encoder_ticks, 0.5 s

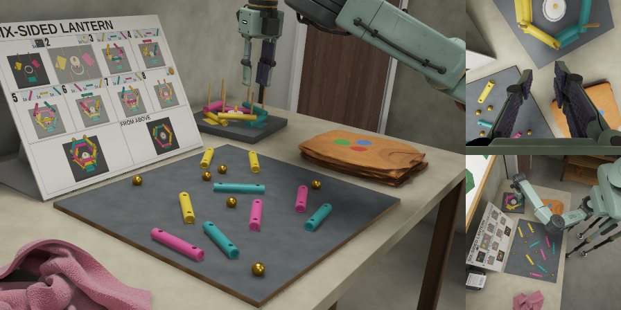R joints -36 113 84 97 67 92 -26, 709 -142 148, 1 0 -100, -60 -80 0, 32. Torso joints 601. Base. Camera 312 1091 415, 31 -89 -33, -93 -36 8
1644,3334,3006,3148,2807,3099,1754,32,601,0,0,2048

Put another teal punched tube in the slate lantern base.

1412,3307,2954,3277,2811,3106,1864,32,601,0,0,2048
